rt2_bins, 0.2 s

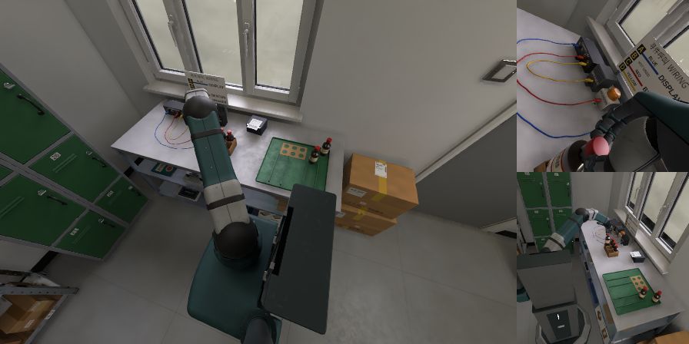R 524 -569 939, 0 0 -100, 62 -79 0, 19, tips 14 28 124, 24 62 126, 6 63 125. Base. Head -72 54. Camera -36 103 1606, 18 -55 -81, -95 -32 0

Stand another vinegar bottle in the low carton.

0 124 125 126 128 129 127 243 128 128 128 128 128 128 128 128 128 128 128 128 128 128
